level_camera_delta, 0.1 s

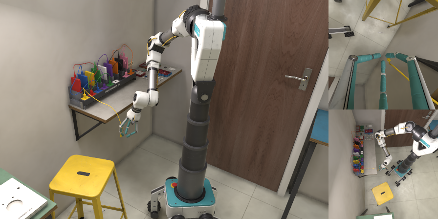R -200 1055 1418, -34 94 7, -81 -33 48, 18, tips 0 -15 199, 13 8 200, -14 7 199. Base. Camera 1737, 2 52 85, 100 -4 0

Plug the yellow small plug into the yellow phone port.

R488503513500500500501t500500500i500500500m500500500 B500500500
